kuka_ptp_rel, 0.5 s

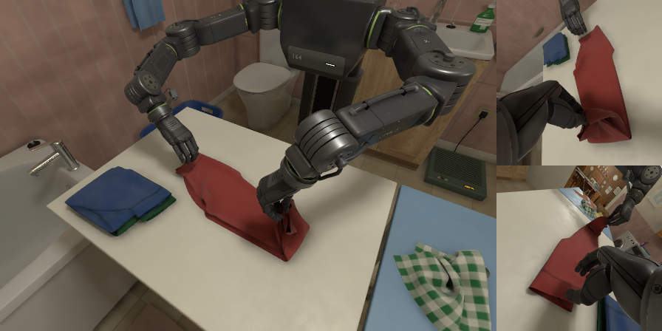R joints 77 40 -82 70 118 -65 -65, 587 -157 58, 1 8 -100, 9 99 8, 34, tips 13 16 104, 18 62 105, 4 63 105, -11 63 103, -23 65 91. L joints 91 28 -91 55 107 -74 -44, 637 167 110, -9 23 -97, -34 91 24, 0, tips 11 -31 106, 14 -43 106, 4 -43 106, -10 -38 102, -23 -39 92. Torso joints 640. Base. Camera 923 292 540, -57 -41 -71, -57 82 -2

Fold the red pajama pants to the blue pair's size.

R: PTP_REL {A1 0.01, A2 0.03, A3 -0.01, A4 0.06, A5 -0.01, A6 0.03, A7 0.03}
L: PTP_REL {A1 -2.82, A2 -12.02, A3 -2.27, A4 -9.54, A5 -4.32, A6 -0.58, A7 2.98}
